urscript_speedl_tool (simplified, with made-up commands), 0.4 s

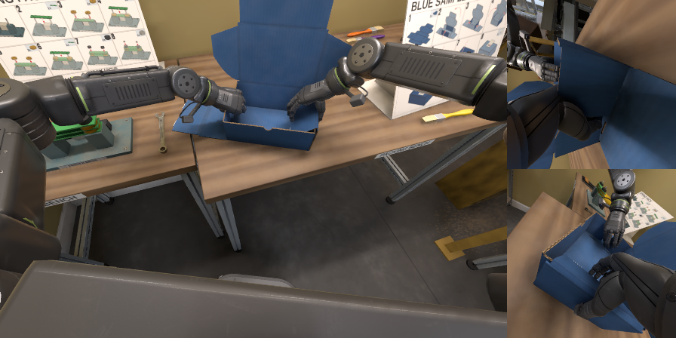R 145 417 435, 0 100 0, -98 0 22, 56, tips 13 6 104, 18 73 105, 3 76 106, -10 73 102, -23 72 93. L -52 442 492, 14 81 57, -97 0 24, 0, tips 14 -29 103, 18 -39 104, 6 -39 103, -11 -37 101, -23 -39 92. Base. Head 6 57. Camera 467, 0 84 54, 100 0 0

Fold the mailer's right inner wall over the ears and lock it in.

right: speedl(in_tool([-0.004, -0.002, 0.020, 0.00, 0.00, 0.00]), a=5)
right: rq_move(204)
right: set_thumb([0.005, 0.082, -0.018])
right: set_index([-0.002, -0.037, -0.003])
right: set_middle([0.000, -0.023, -0.003])
right: set_ring([0.000, -0.004, 0.000])
right: set_little([0.002, 0.000, -0.001])
left: speedl(in_tool([0.000, 0.000, 0.000, 0.00, 0.00, 0.00]), a=5)
left: rq_move(255)
left: set_thumb([0.000, 0.000, 0.000])
left: set_index([0.000, 0.000, 0.000])
left: set_middle([0.000, 0.000, 0.000])
left: set_ring([0.000, 0.000, 0.000])
left: set_little([0.000, 0.000, 0.000])
set_base([0.000, 0.000, 0.000])
set_head([0.00, 0.00])
